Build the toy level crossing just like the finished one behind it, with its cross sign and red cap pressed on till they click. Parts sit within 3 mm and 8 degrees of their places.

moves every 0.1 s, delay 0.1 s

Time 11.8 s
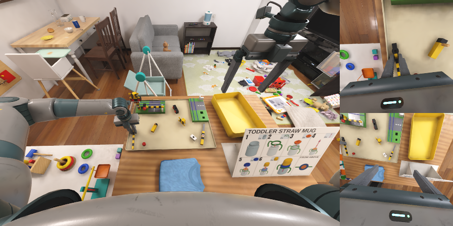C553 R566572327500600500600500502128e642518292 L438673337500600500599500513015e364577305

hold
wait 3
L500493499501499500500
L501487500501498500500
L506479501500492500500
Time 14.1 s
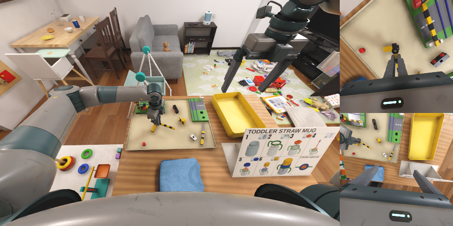C553 R565572327500600500600500502128e641518292 L480660346499600500537501593009e398583326

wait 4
L498499499
hold
hold
hold
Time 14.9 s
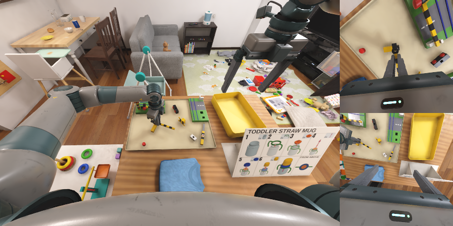C553 R566572327500600500600500502128e642518292 L479660346499600500537500593009e398583326

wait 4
L499501499
L499503499
L499504499499500500500
L500504499
L500504499
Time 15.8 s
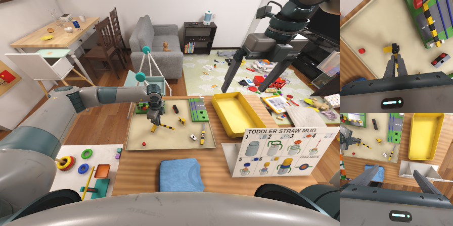C553 R565572327500600500600500502128e642518292 L479661346499600499537501593009e398583326

L500504499
L499505499
L499505499
L499506499
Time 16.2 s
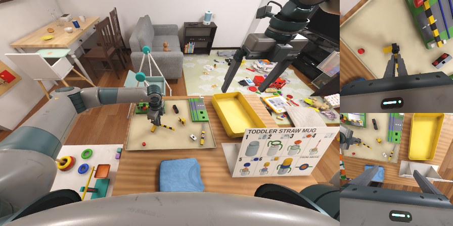C553 R565572327500600500600500502128e641518292 L479662346499600499537501593009e398584326

L499506499
L500506499
L500506499
L499505499501500501500
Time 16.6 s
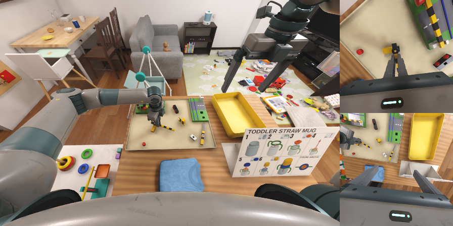C553 R565572327500600500600500502128e642518292 L479665346499600499537501593009e398585325

L499505500502500502500
L499505500503500505500
L500505499503500508500
L500504499503500509515
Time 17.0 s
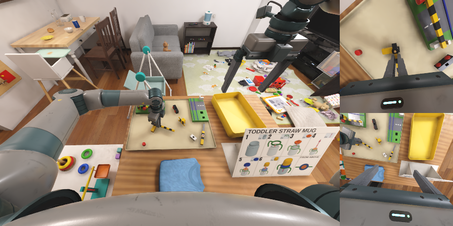C553 R566572327500600500600500502128e642518292 L480667346497600500537501593009e400586326

L500502499503500507500
hold
hold
hold
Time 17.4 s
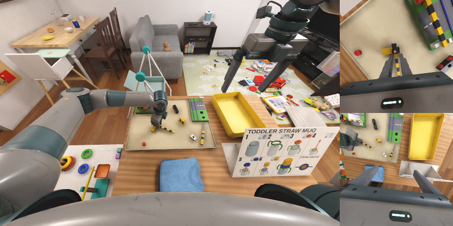C553 R565572327500600500600500502128e641518292 L480668346489599503537501593024e405586328

hold
hold
L500493499
L500485498499502499504
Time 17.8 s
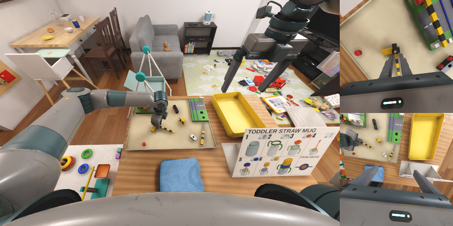C553 R565572327500600500600500502128e641518292 L480668346488599504537501593024e405586328

L499474496499507499500
L496467492498514498507
L489468483497522498500
L481475472496529497506
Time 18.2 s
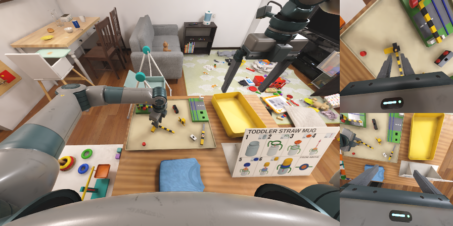C553 R565572327500600500600500502128e641518292 L479660345490599503546501589032e403582328

L470489458496534496500
L462502448496536496505
L459513443497536496500
L460518444497533496500
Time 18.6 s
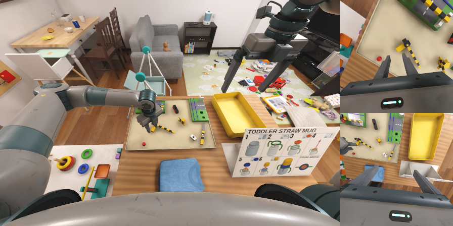C553 R565572327499600500600501502128e641518292 L469657331495600502576502565043e391578324

L468519453497527497500
L476517465498520497500
L486514478499512498500e484502487
L492511489499506499503e493500494
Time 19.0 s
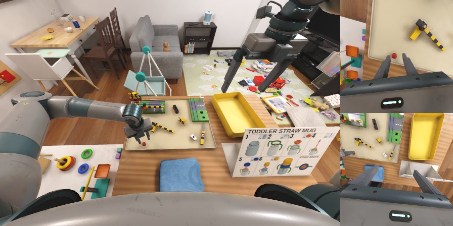C553 R566572327500600500600500502128e642518292 L459663317500600501592500539043e377580315

Le499501498
hold
L500500499
hold
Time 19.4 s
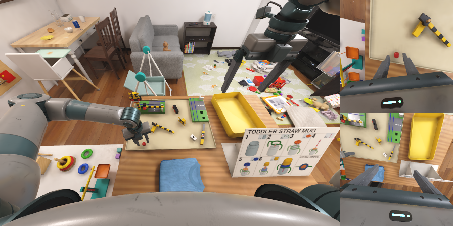C553 R566572327500600500600500502128e642518292 L458665315500600500593500536046e375581313

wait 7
L500503499
L500506499501501500495
L500511499
L500514499500500501496
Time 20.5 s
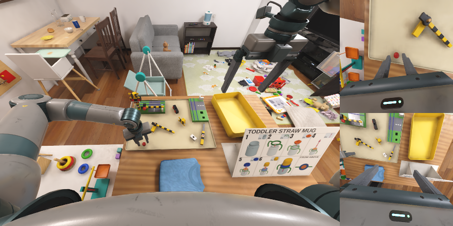C553 R566572327500600500600500502128e642518292 L458666315500600500594500535041e375581313

L500515500500500501500
L500513500
L500508500
L500504499
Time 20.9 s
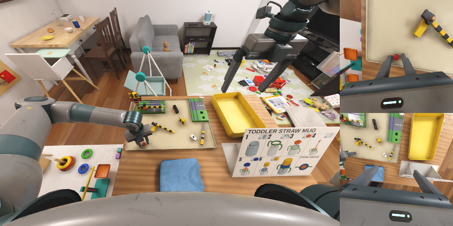C553 R566572327500600500600500502128e642518292 L458671316499600500594501535037e376584313

hold
L499500499500500500463
hold
hold
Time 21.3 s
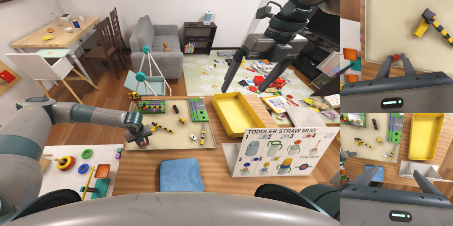C553 R566572327500600500600500502128e642518292 L458672316499600500594501535023e376585313

L500499499
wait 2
L500493499500499500500
L500486501500498500500
L503478506501494500500
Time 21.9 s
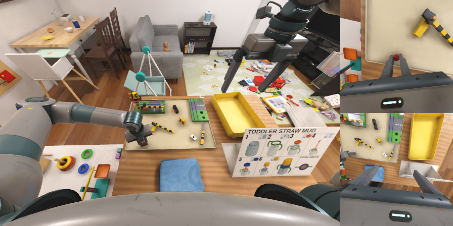C553 R566572327500600500600500502128e642518292 L458671315499600500593501536020e376585313

L507473515501488501500
L514472529501481502500
L521474542501475503500
L527478553502472503500e536489527
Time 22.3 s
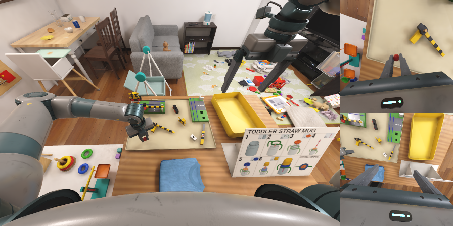C553 R566572327500600500600500502128e642518292 L461663322498600501587501549020e378581316

L530482560503471503500e540491527
L529488556504473502500e539495523
L524492548503477502500e533497518
L516498533503484501500
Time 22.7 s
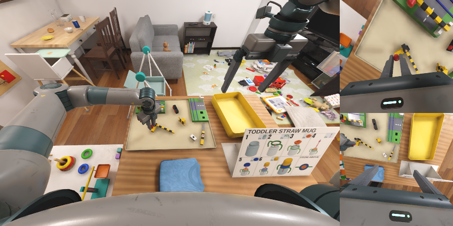C553 R565572327500600500600500501128e641518292 L471658340494600502567503575020e390578324

L509502520502490500500
L504505510502495500500
L501505504
L500504500
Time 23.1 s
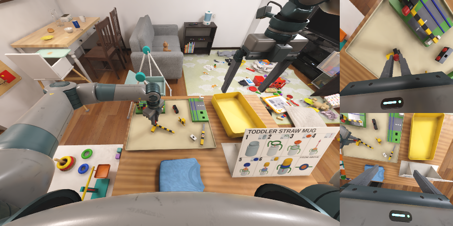C553 R565572327500600500600500502128e641518292 L474658348493600503557502582020e397579327

L500502499
hold
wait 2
L499500499
L499502500
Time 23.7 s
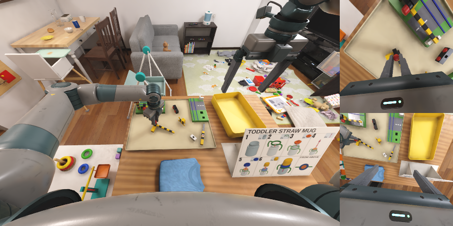C553 R565572327500600500600500502128e642518292 L474659348493600503557501582020e397579327

L499504500499500501500
L499504500
L499504500
L499504499
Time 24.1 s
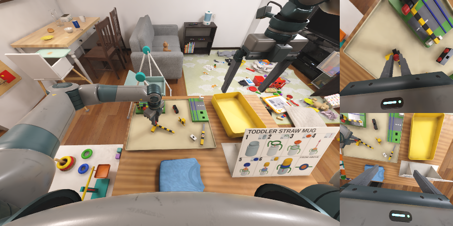C553 R566572327500600500600500501128e642518292 L474661348492600502557503582020e398580327

L499504499
L499504499
L499505499
L499505499
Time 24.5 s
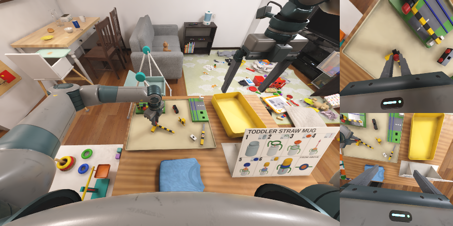C553 R565572327500600500600500502128e642518292 L474662348492600502557503582020e398581327

L499504499
hold
hold
hold
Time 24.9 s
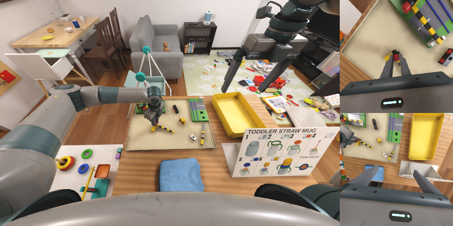C553 R565572327500600500600500502128e642518292 L474664348492600502557503582020e398582327

hold
hold
hold
L498499499
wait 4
L499503500500500496500
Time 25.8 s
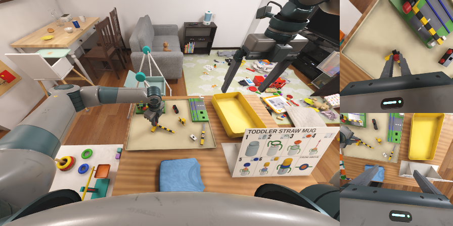C553 R565572327500600500600500502128e642518292 L474664348492600502557503582020e398582327

L498507500499500492500
L498509500499500492500
L499511499
L500510499499500498500
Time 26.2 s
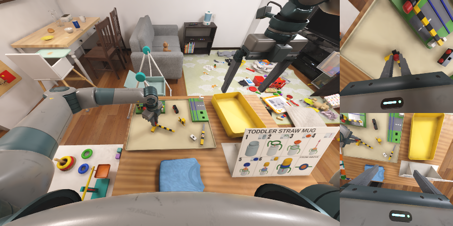C553 R566572327500600500600500502128e642518292 L474665349499600502557500582020e395583325

hold
L499505499
L499500499
L499496499
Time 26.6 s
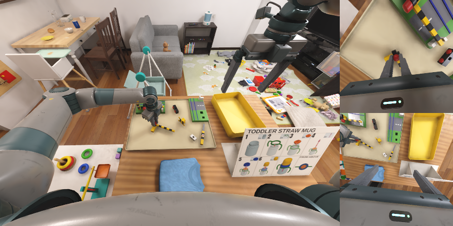C553 R565572327500600500600500502128e641518292 L474665349499600501557500582020e394583325

L499493499
hold
L500494499
hold
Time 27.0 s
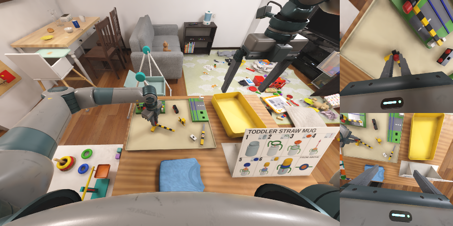C553 R565572327500600500600500502128e642518292 L474664348499600501557500582020e394582324

hold
hold
R489509502498501501494 L499502499
R478520506496502502486 L499505499500500500515
